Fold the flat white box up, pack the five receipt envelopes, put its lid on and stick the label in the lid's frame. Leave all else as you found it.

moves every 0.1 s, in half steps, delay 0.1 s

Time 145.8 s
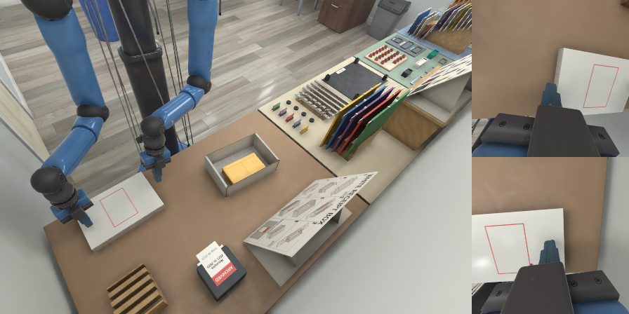C554 R390712320513598485428499431000e385667408 L442713367496595469423477441000e476667458

R457506480499512496500
R487500494 L502500502500500502500
L502498502
hold
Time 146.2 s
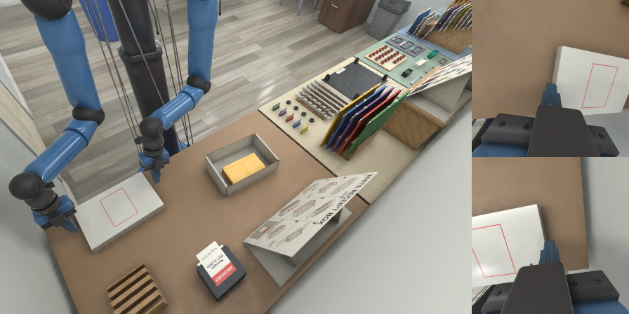C554 R384713317514598484424500435000e384666405 L442713367495595469423476440000e476667458

hold
hold
hold
R500500500
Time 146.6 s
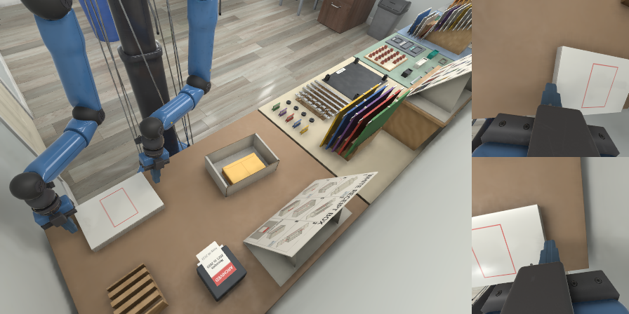C554 R384713317514598484424500435000e384666405 L442713367495595469423476440000e476667458

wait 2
R496528501 L493526497
R492554501500502500500 L489552496500502500500
R495556505 L489556496
R501544506 L491544495
